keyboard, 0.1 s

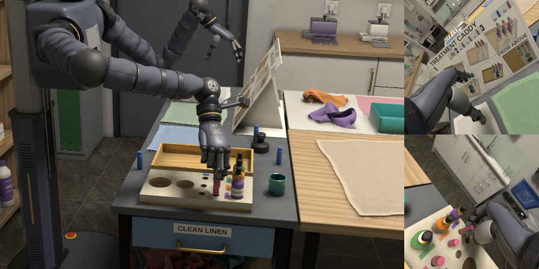R 63 602 1207, -3 100 -8, 26 -7 -96, 5, tips 15 35 124, 24 53 125, 6 58 125, -10 43 56, -22 42 51. L 99 489 1979, 0 100 0, -99 0 11, 96, tips 15 12 123, 21 -106 124, 4 -106 125, -13 -107 122, -28 -104 102. Base. Camera 689, 1 38 93, 100 -4 0

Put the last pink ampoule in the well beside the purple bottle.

R> f2 x5
